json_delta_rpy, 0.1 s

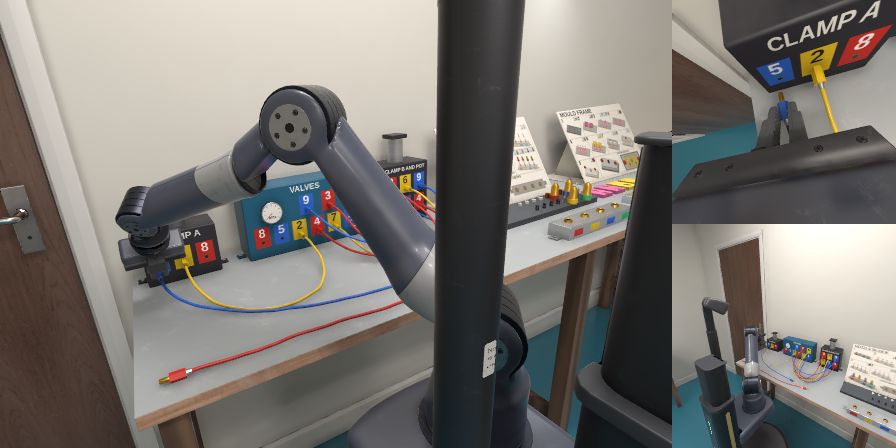R 592 382 60, 65 1 -76, 1 -100 0, 13. Base. Camera -256 366 398, 85 -42 -33, -47 -88 -7

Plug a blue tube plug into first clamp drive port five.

{"arm": {"position": {"x": 4.5, "y": -0.8, "z": -0.2}, "grip": 0.00}}
